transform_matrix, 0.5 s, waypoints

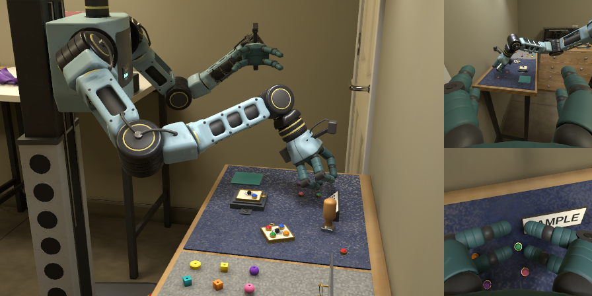R 617 -350 27, 54 -22 -81, -37 -93 0, 13, tips 19 -15 109, 19 15 109, -19 15 109, -19 -15 109. L 482 89 227, -1 -100 -7, -100 2 -4, 112, tips 19 66 131, 19 -66 131, -19 -66 131, -19 66 131. Camera 389 -1342 467, -1 94 -33, 100 1 0
right matrix: 0.756 -0.366 0.543 0.617 -0.296 -0.931 -0.216 -0.350 0.585 0.002 -0.811 0.027; gripper: 0.013; thumb: 0.019 -0.015 0.109; index: 0.019 0.015 0.109; middle: -0.019 0.015 0.109; ring: -0.019 -0.015 0.109
left matrix: -0.041 -0.999 -0.013 0.482 -0.070 0.016 -0.997 0.089 0.997 -0.040 -0.070 0.227; gripper: 0.112; thumb: 0.019 0.066 0.131; index: 0.019 -0.066 0.131; middle: -0.019 -0.066 0.131; ring: -0.019 0.066 0.131

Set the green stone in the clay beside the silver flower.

right matrix: 0.755 -0.366 0.544 0.618 -0.296 -0.931 -0.215 -0.352 0.585 0.002 -0.811 0.010; thumb: 0.019 -0.014 0.109; index: 0.019 0.014 0.109; ring: -0.019 -0.016 0.109
left matrix: -0.042 -0.999 -0.013 0.482 -0.069 0.016 -0.997 0.089 0.997 -0.041 -0.070 0.227
